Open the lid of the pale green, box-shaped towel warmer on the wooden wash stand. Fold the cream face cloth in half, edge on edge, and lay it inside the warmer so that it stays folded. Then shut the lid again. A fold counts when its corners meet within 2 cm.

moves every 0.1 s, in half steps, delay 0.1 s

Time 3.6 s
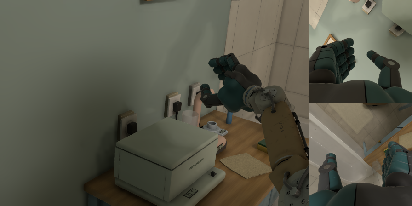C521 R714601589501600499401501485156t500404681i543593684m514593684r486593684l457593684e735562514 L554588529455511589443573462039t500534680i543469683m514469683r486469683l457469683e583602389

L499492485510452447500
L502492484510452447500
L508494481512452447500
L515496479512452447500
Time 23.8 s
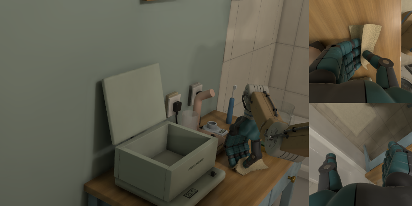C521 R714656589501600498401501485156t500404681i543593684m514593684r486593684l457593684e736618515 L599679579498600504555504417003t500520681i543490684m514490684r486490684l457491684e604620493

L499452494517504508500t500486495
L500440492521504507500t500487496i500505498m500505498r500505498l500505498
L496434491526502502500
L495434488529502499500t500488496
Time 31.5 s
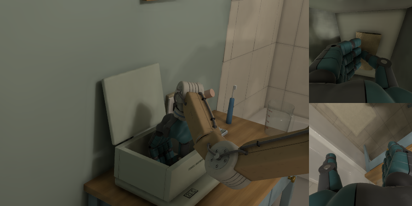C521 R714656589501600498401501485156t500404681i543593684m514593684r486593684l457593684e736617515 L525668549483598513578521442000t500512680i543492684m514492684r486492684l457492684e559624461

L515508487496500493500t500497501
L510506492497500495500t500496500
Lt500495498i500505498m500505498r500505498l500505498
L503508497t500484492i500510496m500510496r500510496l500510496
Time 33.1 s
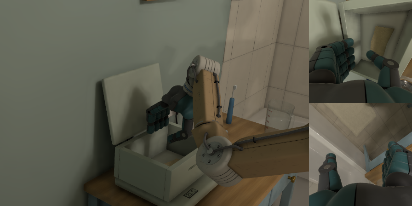C521 R714656589501600498401501485156t500404681i543593684m514593684r486593684l457593684e736617515 L521637549463588528571547448038t500533680i543469683m514469683r486469683l457469683e552619457

L490442500509500514500
L494464499
L499484498501500502500
L500494498501500502500
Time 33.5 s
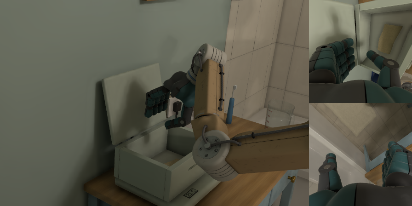C521 R714656589501600498401501485156t500404681i543593684m514593684r486593684l457593684e736617515 L519626550456583533567555450039t500534680i543469684m514469684r486469684l457469684e549614456

hold
hold
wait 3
L505500497
L507500497
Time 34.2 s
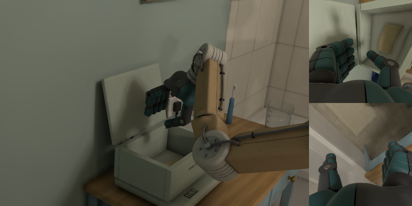C521 R714656589501600498401501485156t500404681i543593684m514593684r486593684l457593684e736617515 L519626550455583533567556451039t500534680i543469684m514469684r486469684l457469684e549615456

hold
hold
L499500496500500498500
L492500484502498492500
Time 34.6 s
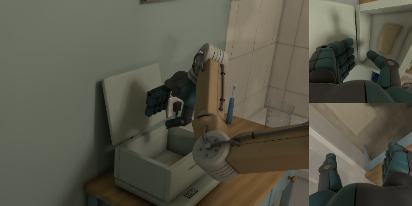C521 R714656589501600498401501485156t500404681i543593684m514593684r486593684l457593684e736617515 L519626550456583533567555451039t500534680i543469684m514469684r486469684l457469684e549615456

L483498467504498484500
L475498451506498475500
L469498441507496469500
L466498436508496465500
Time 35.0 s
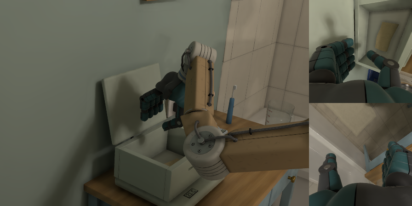C521 R714655589501600498401501485156t500404681i543593684m514593684r486593684l457593684e736617515 L514626541469588536577545454039t500534680i543469683m514469683r486469683l457469683e539605442

L466498434508496465500
L466498434506496465500
L466498436506496465500
L466498434508496465500
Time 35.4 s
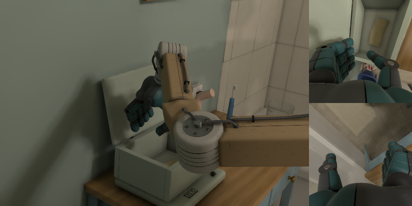C521 R714655589501600498401501485156t500404681i543593684m514593684r486593684l457593684e736617515 L508626529489591539586528458039t500534680i543469683m514469683r486469683l457469683e532592426

L466498434508496465500
L466498434506494465500
L468500435506494465500
L468500435508496465500
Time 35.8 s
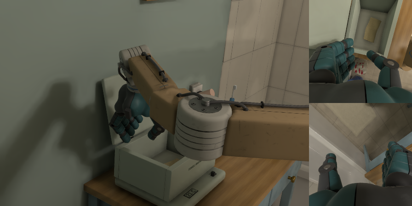C521 R714656589501600498401501485156t500404681i543593684m514593684r486593684l457593684e736617515 L499626514515588545593503463039t500534680i543469683m514469683r486469683l457469683e530575411

L470498433508496467500
L473500438505496468500
L478500445505496470500
L486502462503498478500
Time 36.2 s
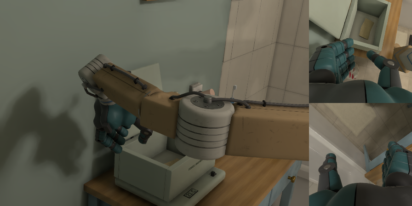C521 R714655589501600498401501485156t500404681i543593684m514593684r486593684l457593684e736617515 L493625503532580550592485465039t500534680i543469683m514469683r486469683l457469683e530575409

L495502476501500488500
L503502488499500496500
hold
hold
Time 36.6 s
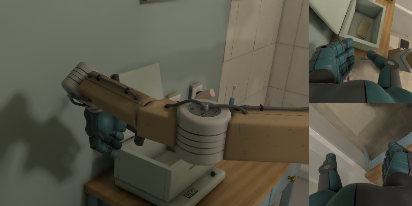C521 R714656589501600498401501485156t500404681i543593684m514593684r486593684l457593684e736617515 L491625499538577552591478465039t500534680i543469683m514469683r486469683l457469683e530579412

hold
L508490510500500508500t500499500
L514478528500500518500t500492498i500503499m500503499r500503499l500503499
L519466541499500529500t500498500i500502500m500502500r500502500l500502500
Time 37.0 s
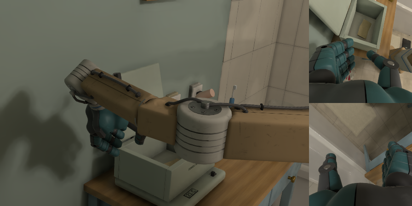C521 R713655589501600498401501485156t500404681i543593684m514593684r486593684l457593684e736617515 L492623502533579551592484465038t500533680i543469683m514469683r486469683l457469683e530576410

L521462552498500534500t500494499i500503500m500503500r500503500l500503500
L522460556498500536500t500485496i500507499m500507499r500507499l500507499
L519458558500500537500t500499500i500501500m500501500r500501500l500501500
L520458556500500537500t500491497i500504499m500504499r500504499l500504499
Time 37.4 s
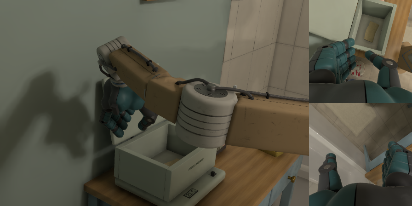C521 R714656589501600498401501485156t500404681i543593684m514593684r486593684l457593684e736617515 L495615515511586549593508465024t500524678i543474683m514474683r486474683l457474683e530569411

L522460556500500537500t500507502i500499501m500499501r500499501l500499501
L521460558500502537500t500506502
L521460558500502537500
L521462558500500537500i500499500m500499500r500499500l500499500
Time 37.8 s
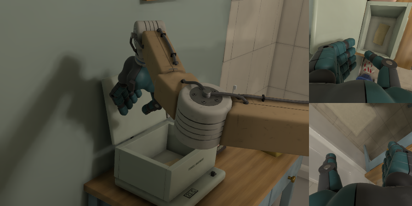C521 R714656589501600498401501485156t500404681i543593684m514593684r486593684l457593684e736617515 L498607527491587548588529464028t500527680i543473684m514473684r486473684l457473684e530573418

L521462558500500537500
L521462558500500537500
L522464556500502537500
L521464558498502536500
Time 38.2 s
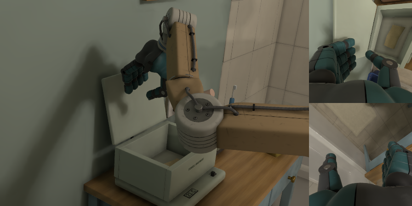C521 R714656589501600498401501485156t500404681i543593684m514593684r486593684l457593684e736617515 L502598540467582547577552464031t500530680i543473683m514473683r486473683l457473683e532585435

L521464558498500536500
L521466558498500536500
L515472559498500534500
L495490556497500528500
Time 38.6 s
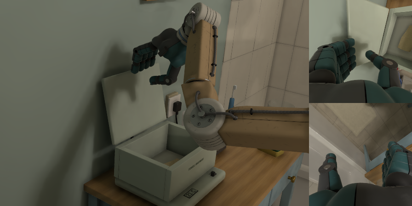C521 R714656589501600498401501485156t500404681i543593684m514593684r486593684l457593684e736617515 L505588556444569546559572463031t500530680i543473683m514473683r486473683l457473683e544596460

L475510552497502520500
L464524541
L462530530
L473534518
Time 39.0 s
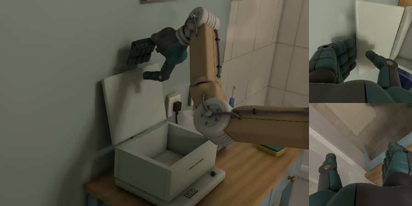C521 R714656589501600498401501485156t500404681i543593684m514593684r486593684l457593684e736618515 L499590565439565545552576462031t500530680i543473683m514473683r486473683l457473683e549598468

L486534507
L499532498
L503524495
L503514495
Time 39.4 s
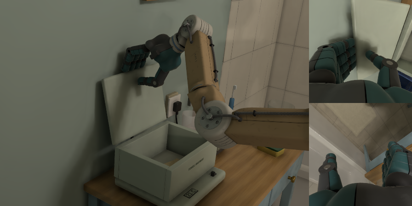C521 R714655589501600498401501485156t500404681i543593684m514593684r486593684l457593684e736618515 L496596567438564546552577462032t500530680i543472684m514472684r486472684l457472684e550600468

hold
Lm500502500
Li500502500r500502500l500502500
L505510495
L515506487i500503500m500503500r500503500l500503500
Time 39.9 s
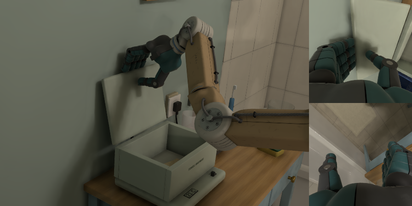C521 R714656589501600498401501485156t500404681i543593684m514593684r486593684l457593684e736617515 L496596567438564546551577462033t500530680i543471684m514471684r486471684l457471684e550601468

L528500478
L536498469i500504499m500504499r500504499l500504499
L541500466
L541502465
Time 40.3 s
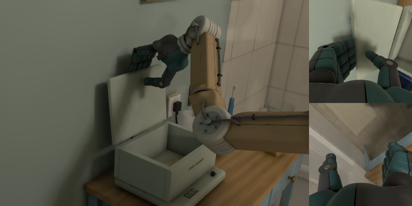C521 R714656589501600498401501485156t500404681i543593684m514593684r486593684l457593684e736617515 L504594562438563547551577462032t500530680i543472684m514472684r486472684l457472684e548603464

L541506465498500500500t500503500i500501499m500501499r500501499l500501499
L541506465500498502500t500505500i500498500m500498500r500498500l500498500
L542506463503498505500t500504500i500497500m500497500r500497500l500497500
L547506460509500512500i500496500m500497500r500496500l500497500
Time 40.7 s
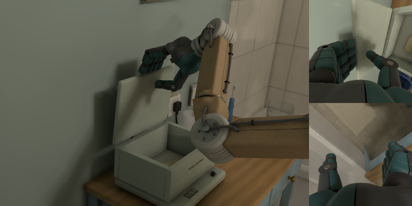C521 R714656589501600498401501485156t500404681i543593684m514593684r486593684l457593684e736617515 L512594556437561547549579464034t500532681i543472683m514472683r486472683l457472683e547605460

L551506457514500520500m500497500l500497500
L559522452509500514500
L566542448503500505500
L566558448
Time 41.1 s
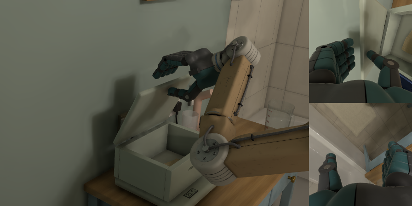C521 R714655589501600498401501485156t500404681i543593684m514593684r486593684l457593684e736617515 L526598545431549552540587471039t500534681i543469683m514469683r486469683l457469683e548618450

L563566449
L560574453
L555580458
L546580463
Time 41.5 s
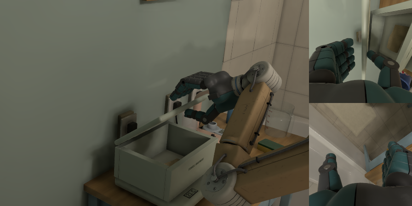C521 R714656589501600498401501485156t500404681i543593684m514593684r486593684l457593684e736617515 L538611536431550552540587471040t500534681i543469683m514469683r486469683l457469683e555631445

L538576470
L528570476
L521562482
L515550487
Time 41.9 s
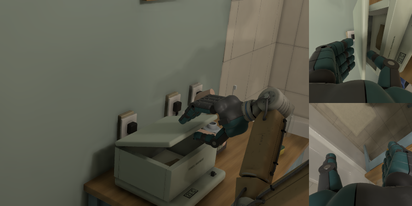C521 R714656589501600498401501485156t500404681i543593684m514593684r486593684l457593684e736617515 L545629531431550552540587470040t500535681i543469683m514469683r486469683l457469683e574650435

L511542490
L510534492t500500499
L508528492
L508520492
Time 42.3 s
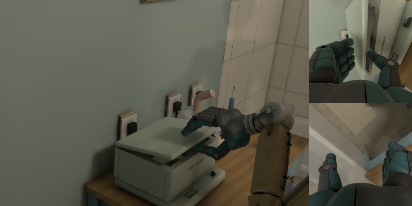C521 R714656589501600498401501485156t500404681i543593684m514593684r486593684l457593684e736617515 L547636529431550552540586470040t500535680i543469683m514469683r486469683l457469683e581655431

L508514494
L508510494t500499500
L508512492
L510508492
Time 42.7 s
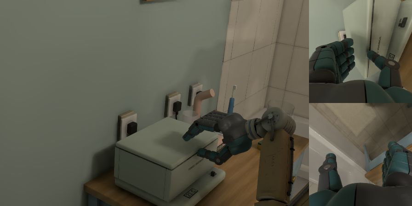C521 R714656589501600498401501485156t500404681i543593684m514593684r486593684l457593684e736617515 L549639528431550552540586470040t500535680i543469683m514469683r486469683l457469683e585657429

L510504492
L508502494
hold
hold
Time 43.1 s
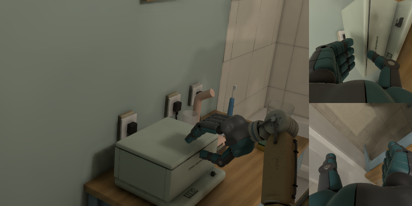C521 R714656589501600498401501485156t500404681i543593684m514593684r486593684l457593684e736617515 L550639527431550552540587470040t500534680i543469683m514469683r486469683l457469683e589659428

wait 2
L513484489503500503500
L525462479504500507500t500504500i500497500m500497500r500497500l500497500
L535440473506500508500t500509500i500491500m500491500r500491500l500491500
L540424470506498508500t500515500i500486500m500486500r500486500l500486500
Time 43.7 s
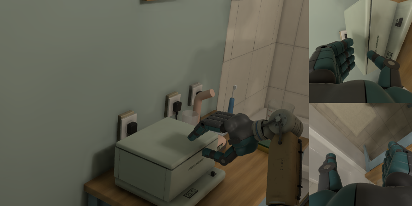C521 R714656589501600498401501485156t500404681i543593684m514593684r486593684l457593684e736617515 L553635525430548553538588472040t500535680i543468683m514468683r486468683l457468683e593660428

L539422472504498507500i500488500m500488500r500488500l500488500
L535428475503500505500
L523450483
L512472491501498502500
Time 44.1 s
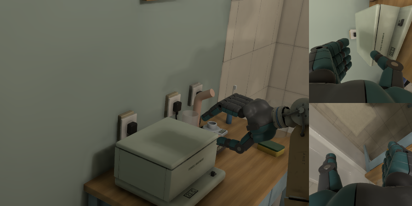C521 R714656589501600498401501485156t500404681i543593684m514593684r486593684l457593684e735617515 L561618519427542555534591475066t500547680i543455683m514455683r486455683l457455683e606661438

L507488496
hold
L500500498
hold
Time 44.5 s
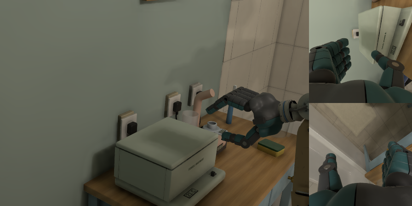C521 R714656589501600498401501485156t500404681i543593684m514593684r486593684l457593684e736617515 L563614518427541554533591476069t500549680i543454683m514454683r486454683l457454683e610661442

hold
hold
hold
hold
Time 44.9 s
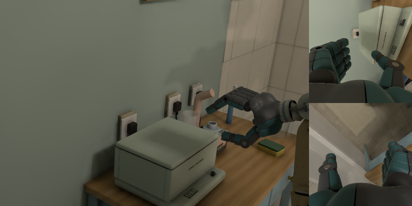C521 R714656589501600498401501485156t500404681i543593684m514593684r486593684l457593684e736617515 L563614518427541554533591476069t500549680i543454683m514454683r486454683l457454683e610661442

hold
hold
hold
hold
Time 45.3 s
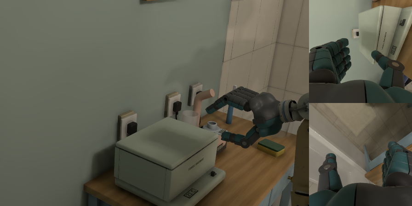C521 R714656589501600498401501485156t500404681i543593684m514593684r486593684l457593684e736617515 L563614518427541554533591476069t500549680i543454683m514454683r486454683l457454683e610661442

done
